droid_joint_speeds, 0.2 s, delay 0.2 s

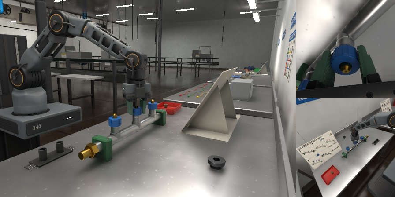R joints -12 39 80 0 60 -131, 587 108 974, 1 0 -100, 60 80 0, 39. Torso joints 512. Camera 1023 -526 1178, -51 84 -20, 85 52 2

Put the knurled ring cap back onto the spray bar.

[0.00, -0.02, 0.03, -0.01, -0.03, 2.13, 0.69, 0.000]
